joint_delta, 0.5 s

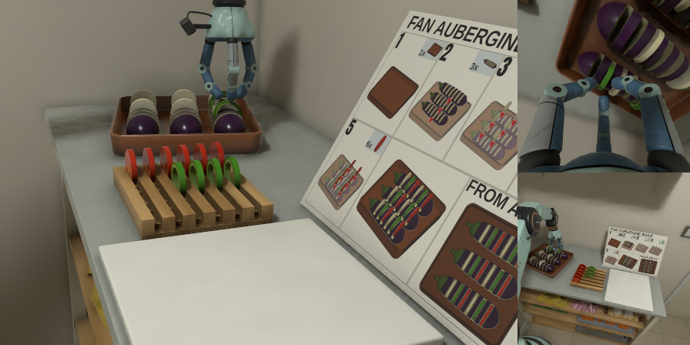R joints -16 54 53 -9 70 -60, 623 149 90, -3 -13 -99, 19 97 -13, 27, tips 0 -21 146, 19 11 147, -19 11 146. Torso joints 289. Base. Camera 246 -970 346, 34 88 -33, 93 -36 2

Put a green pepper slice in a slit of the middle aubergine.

R570385702533411636499t500500500i499499499m501500501
